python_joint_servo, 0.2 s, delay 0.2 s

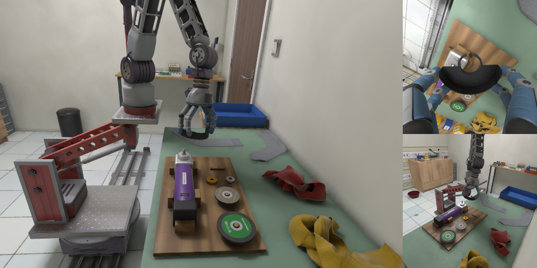R joints 50 20 125 -17 30 -68, 537 -374 163, -4 -18 -98, 84 52 -13, 108, tips 19 -61 147, 18 63 147, -18 49 147, -18 -46 147. Torso joints 428. Camera 464 -1089 469, 11 91 -41, 99 -9 6
arm.servo_j([0.877, 0.341, 2.185, -0.296, 0.527, -1.191])
arm.gripper.move(0.108)
arm.move_thumb(0.019, -0.061, 0.147)
arm.move_index(0.018, 0.063, 0.147)
arm.move_middle(-0.018, 0.049, 0.147)
arm.move_ring(-0.018, -0.046, 0.147)
torso.move(0.428)

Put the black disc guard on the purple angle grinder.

arm.servo_j([1.082, 0.395, 2.141, -0.126, 0.463, -0.988])
arm.gripper.move(0.093)
arm.move_thumb(0.018, -0.042, 0.148)
arm.move_index(0.018, 0.034, 0.149)
arm.move_middle(-0.018, 0.022, 0.145)
arm.move_ring(-0.018, -0.023, 0.144)
